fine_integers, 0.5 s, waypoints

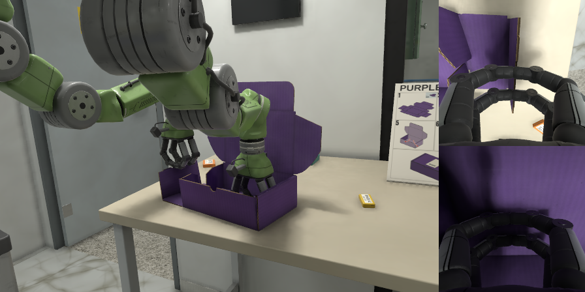R 509 -39 -3, 1 1 -100, 4 100 1, 0, tips 18 -7 127, 18 3 127, -18 5 128, -18 -6 127. L 510 210 70, 2 1 -100, 5 100 1, 0, tips 18 6 126, 18 -3 127, -18 -4 127, -18 6 126. Base. Camera -179 -495 352, 76 61 -22, 62 -78 -6
50873,-3916,-312,666,31303,145,0,1832,-743,12704,1842,304,12713,-1842,482,12759,-1842,-595,12731,51025,21033,6963,770,31255,175,0,1846,617,12588,1842,-329,12689,-1842,-365,12682,-1842,604,12611,0,0,0

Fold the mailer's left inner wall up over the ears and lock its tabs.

50559,-4163,-1912,625,31471,49,0,1831,40,12026,1842,-1186,11435,-1842,-1219,11338,-1842,1089,11444,51306,20999,6763,745,31304,148,28,1847,-198,12045,1842,1133,11451,-1842,1113,11502,-1842,-801,11527,63,-28,2
